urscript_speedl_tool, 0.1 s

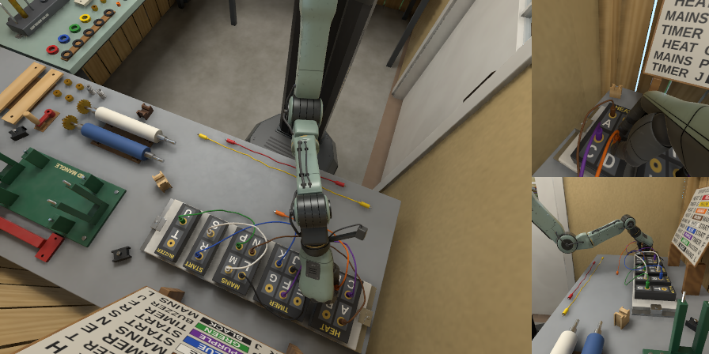R 196 764 27, 46 88 -10, -31 6 -95, 0, tips 18 43 149, 23 68 151, 8 54 76, -14 52 67. Base. Camera 852, 2 91 41, 100 -2 0

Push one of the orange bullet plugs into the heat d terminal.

speedl(in_tool([-0.001, 0.001, 0.008, 0.02, -0.08, -0.03]), a=5)
rq_move(254)
set_thumb([0.009, 0.037, -0.027])
set_index([0.013, -0.036, -0.032])
set_middle([0.000, 0.000, 0.000])
set_ring([0.000, 0.000, 0.000])
set_base([0.000, 0.000, 0.00])
